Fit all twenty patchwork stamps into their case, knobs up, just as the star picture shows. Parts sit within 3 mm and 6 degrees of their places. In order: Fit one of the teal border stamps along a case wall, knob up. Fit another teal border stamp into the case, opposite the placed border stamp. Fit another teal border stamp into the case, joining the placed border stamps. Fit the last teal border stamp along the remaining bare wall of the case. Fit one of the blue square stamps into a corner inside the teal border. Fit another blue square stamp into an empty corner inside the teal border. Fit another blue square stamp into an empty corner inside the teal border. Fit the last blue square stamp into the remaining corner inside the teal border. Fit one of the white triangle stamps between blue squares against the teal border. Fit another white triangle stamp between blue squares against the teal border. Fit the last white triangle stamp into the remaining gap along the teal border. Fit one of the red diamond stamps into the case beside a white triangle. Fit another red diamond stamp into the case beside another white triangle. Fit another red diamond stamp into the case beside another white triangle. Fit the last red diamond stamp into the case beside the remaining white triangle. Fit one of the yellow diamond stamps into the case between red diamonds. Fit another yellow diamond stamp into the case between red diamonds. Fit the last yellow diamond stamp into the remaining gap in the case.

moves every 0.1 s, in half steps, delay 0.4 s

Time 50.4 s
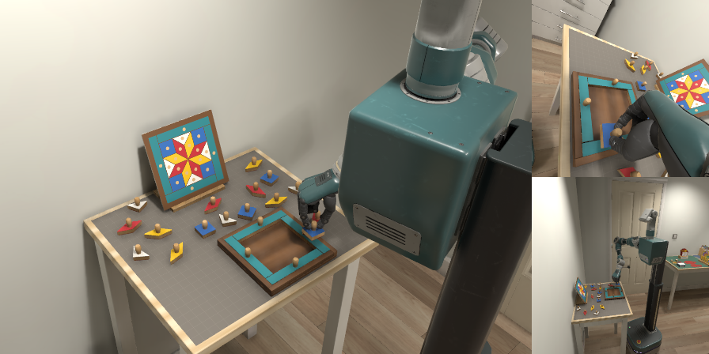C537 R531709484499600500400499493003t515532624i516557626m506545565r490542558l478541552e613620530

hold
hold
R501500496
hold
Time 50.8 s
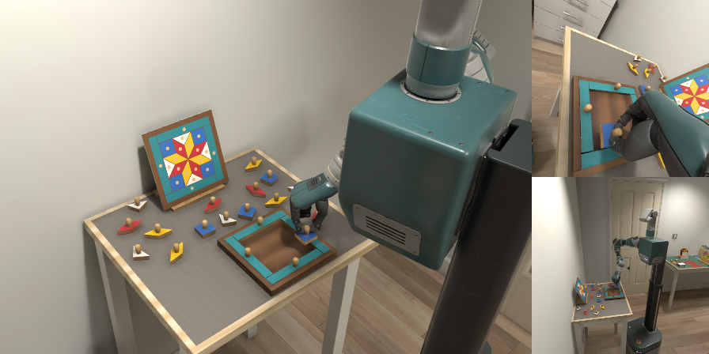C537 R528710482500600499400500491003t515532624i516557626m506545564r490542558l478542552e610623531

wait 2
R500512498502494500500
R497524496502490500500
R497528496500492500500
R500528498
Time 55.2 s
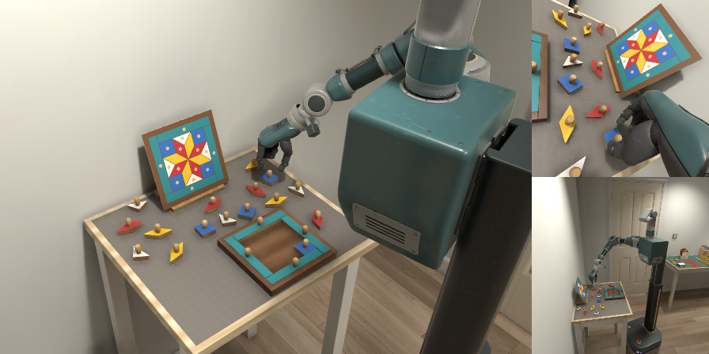C537 R510714546500600500400500500016t515525624i515569626m506543574r490540566l478539559e597615536

hold
hold
hold
hold
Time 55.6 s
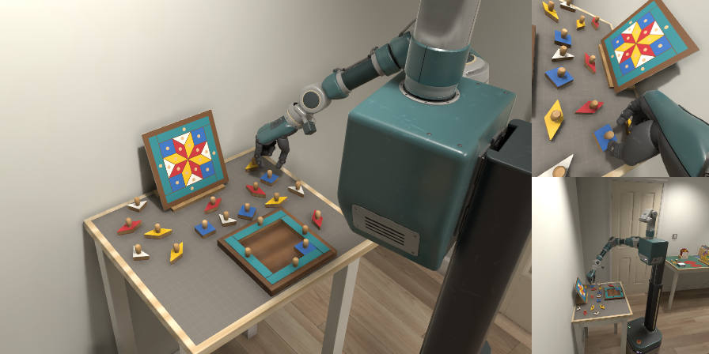C537 R509715550500600500400500500016t515525624i515569626m506543574r490540566l478539559e596617536

R501496494
hold
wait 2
R499516496t500505500i500494500
R500532498
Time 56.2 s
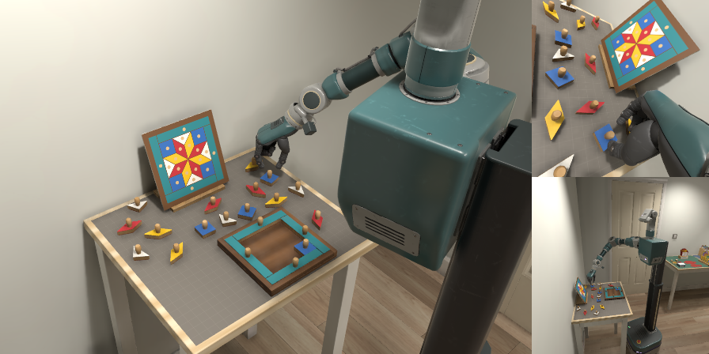C537 R509715550500600500400500500016t515525624i515569626m506543574r490540566l478539559e596616536

R499534496t500505500i500493500
R499526496t500504500i501493500
R499514496t500504500i501493500
Rt500504500i501493500
Rt500501500i500496499
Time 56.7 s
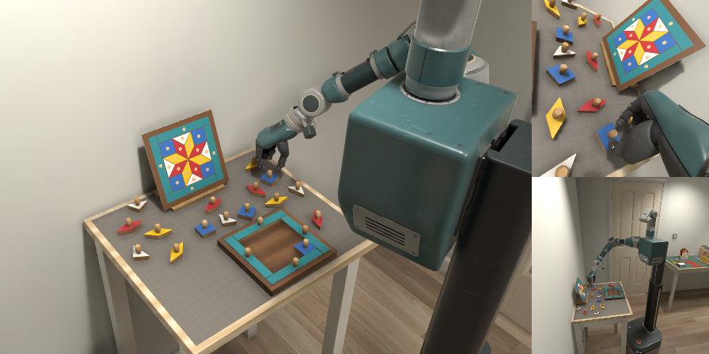C537 R509719550500600500400500500010t515528624i515565626m506543574r490540566l478539559e594619536

Rt500505498i501494497
R501496496t500508497i501492496m500500497r500500497l501500497
R499490496i501493498
R499480496t501508498m500500497r500500497
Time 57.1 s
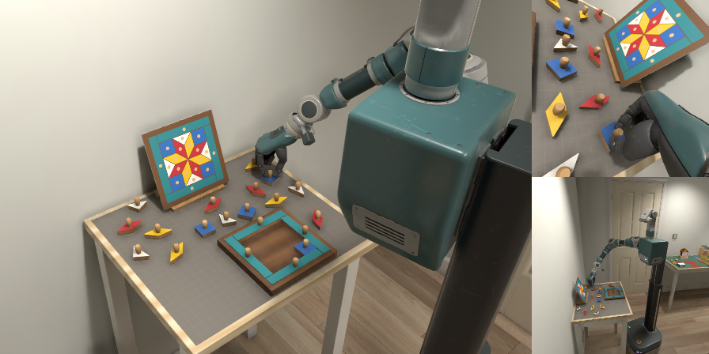C537 R509722550500600500400500500003t515532625i516558627m506543574r490540566l478539559e593621536

R499470494i501492498m500500497r500500497l500500498
R501460494m500500497l500500498
R501452492m500500497r500500497l500501498
R501454480500504500500e516468500
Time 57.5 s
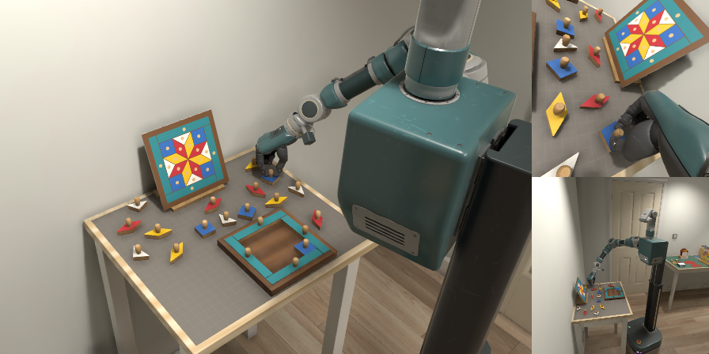C537 R509722550500600500400500500002t515533624i516557625m506543571r491540563l479539557e594621536

R504462459500508500500m500500497r499501498l500501498
R506474443500510498500
R506486430500512498500e525502494
R508492426500512500500m500501499r500502499l500501499e533524489
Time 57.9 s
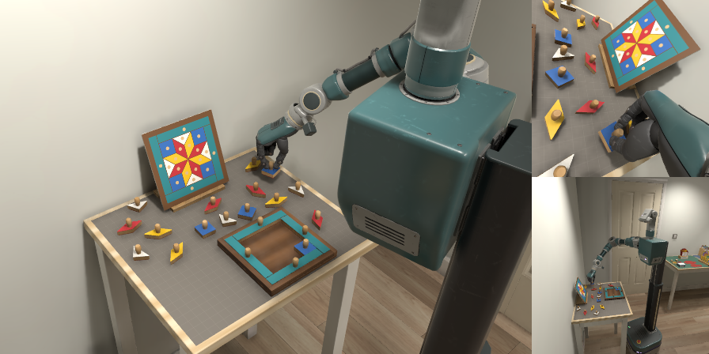C537 R509714550500600500400500501002t515533624i516556626m507543568r491540560l479539555e597616536

R510496418500516500500e536532487
R509498410500518500500e525530488
R508500404500518502500
R508500402502518502500
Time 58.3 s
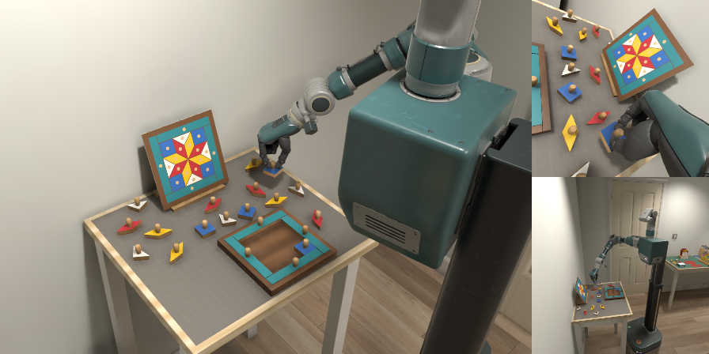C537 R510708539500600500400500507002t515533624i516556626m507544565r490541558l478540553e601612535

R508502402502518500500
R507502408500518502500
R506508428500514502500
R505512449500510500500
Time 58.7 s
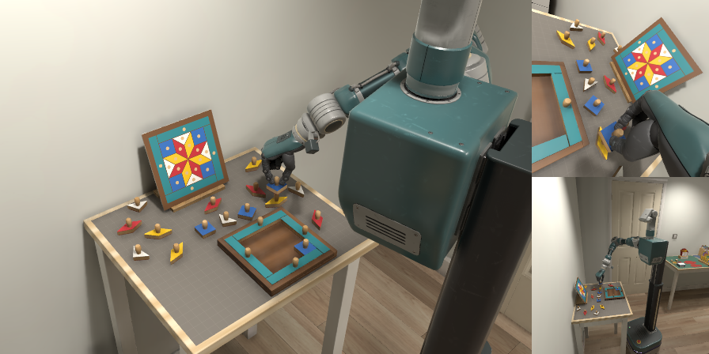C537 R512708523500600500402500518003t515533624i516556626m507545565r490542557l478541552e606619533

R504510473
R503504490
hold
hold
